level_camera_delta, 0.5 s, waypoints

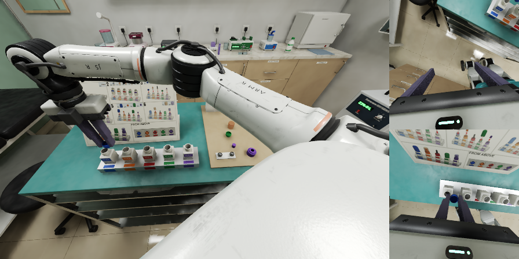R -300 346 273, 1 100 -1, 100 -1 6, 25. L -404 231 -52, 0 100 0, 81 0 59, 128. Base. Head -36 46. Camera 481, 0 72 69, 100 0 0

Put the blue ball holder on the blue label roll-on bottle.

R476501496501500501494 L500500500500500500500 B500500500
